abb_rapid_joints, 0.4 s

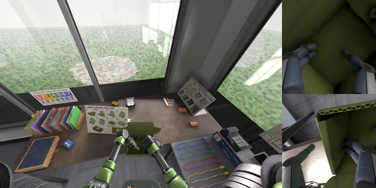R joints -29 -8 93 -38 -96 -52, 415 -124 42, 25 3 -97, 6 100 5, 74, tips 0 -46 146, 12 45 147, -12 44 147. L joints -13 -1 81 40 -92 42, 435 40 22, 25 -23 -94, -77 -63 -5, 66, tips 0 43 145, 12 -41 147, -12 -41 146. Torso joints 763. Base. Camera 112 -2 974, 73 -2 -69, -2 -100 0
T_ROB_R: MoveAbsJ [-29.4,-7.6,92.6,-38.0,-95.9,-51.7], vmax, fine, tool0;
T_ROB_R: g_MoveTo 73.6;
T_ROB_R: Set_thumb [0.0,-45.8,145.7];
T_ROB_R: Set_index [11.5,45.4,146.9];
T_ROB_R: Set_middle [-11.5,44.4,146.6];
T_ROB_L: MoveAbsJ [-13.3,-0.8,81.2,39.9,-92.0,42.2], vmax, fine, tool0;
T_ROB_L: g_MoveTo 66.3;
T_ROB_L: Set_thumb [0.0,42.6,145.2];
T_ROB_L: Set_index [11.5,-41.1,146.6];
T_ROB_L: Set_middle [-11.5,-40.6,146.4];
Set_torso [762.5];
Set_base [0.0,0.0,0.0];

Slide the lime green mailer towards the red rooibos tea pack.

T_ROB_R: MoveAbsJ [-30.0,-7.5,91.6,-40.2,-95.1,-52.5], vmax, fine, tool0;
T_ROB_R: g_MoveTo 72.0;
T_ROB_R: Set_thumb [0.0,-45.8,145.8];
T_ROB_R: Set_index [11.5,43.4,146.6];
T_ROB_R: Set_middle [-11.5,44.0,146.2];
T_ROB_L: MoveAbsJ [-13.3,-0.5,79.6,39.8,-90.9,41.5], vmax, fine, tool0;
T_ROB_L: g_MoveTo 67.8;
T_ROB_L: Set_thumb [0.0,42.8,145.8];
T_ROB_L: Set_index [11.5,-41.6,147.3];
T_ROB_L: Set_middle [-11.5,-43.0,147.5];
Set_base [0.0,-0.1,0.0];
